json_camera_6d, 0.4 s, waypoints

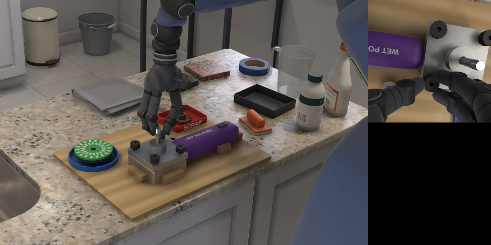R -59 16 1603, -6 94 34, -71 20 -67, 12, tips 0 -19 177, 15 16 179, -15 16 178. Base. Camera 1784, 4 -88 -47
{"arm": {"position": [-0.059, 0.016, 1.603], "rotation": [0.700, 0.280, -0.657, -0.712, 0.196, -0.674], "gripper": 0.012, "thumb": [0.000, -0.019, 0.177], "index": [0.015, 0.016, 0.179], "middle": [-0.015, 0.016, 0.178]}, "base": [0.000, 0.000, 0.000]}

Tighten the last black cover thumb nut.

{"arm": {"position": [-0.058, 0.018, 1.603], "rotation": [-0.031, 0.339, -0.940, -0.998, -0.064, 0.010], "gripper": 0.000, "thumb": [0.000, -0.014, 0.176], "index": [0.015, 0.012, 0.177], "middle": [-0.015, 0.010, 0.176]}, "base": [0.000, 0.000, 0.000]}
